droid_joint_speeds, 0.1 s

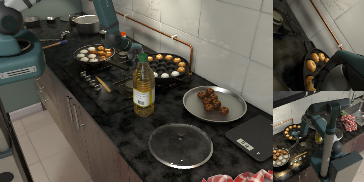R joints -14 55 111 -34 -14, 610 142 91, 23 -10 -97, 89 42 17, 0, tips 21 44 80, 17 48 124, 6 44 74. Torso joints 871. Base. Camera 95 -955 708, 35 76 -55, 90 -43 -3

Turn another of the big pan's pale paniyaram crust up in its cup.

[0.30, 0.01, 0.09, -0.10, 0.01, 1.00, 0.000, 0.000, 0.000, 0.000, 0.000, 0.000, 0.000, 0.000, 0.000, 0.001, 0.000, 0.000, 0.00]
